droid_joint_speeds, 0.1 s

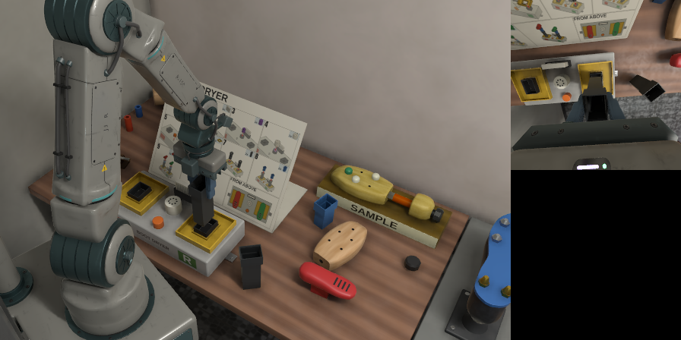R joints -37 15 -15 137 8 29 -2, 364 134 201, -1 0 -100, 31 -95 0, 36. Torso joints 604. Base. Camera -86 -606 1059, 46 57 -68, 78 -63 1

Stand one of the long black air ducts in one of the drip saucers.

[0.04, 0.09, 0.03, -0.01, 0.05, -0.08, -0.06, 0.72, 0.000, 0.000, 0.000, 0.00]
